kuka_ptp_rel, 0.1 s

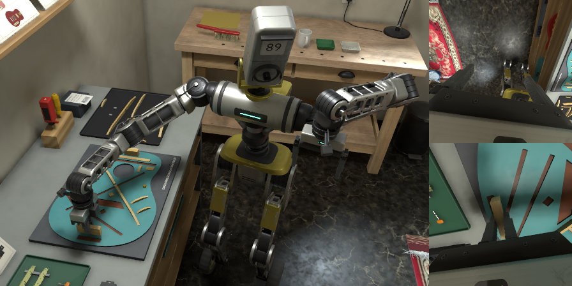R joints 59 40 -44 54 -123 92 80, 555 -404 63, 3 0 -100, -97 -22 -3, 15. L joints -11 135 39 103 138 -97 37, 342 266 424, 0 0 -100, 0 -100 0, 110. Torso joints 438. Base. Camera 1215 310 1181, -72 -29 -64, -39 92 3

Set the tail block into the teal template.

R: PTP_REL {A1 0.43, A2 -0.58, A3 -0.25, A4 -1.26, A5 -0.14, A6 -0.44, A7 -0.44}
R: GRIP(0.0)
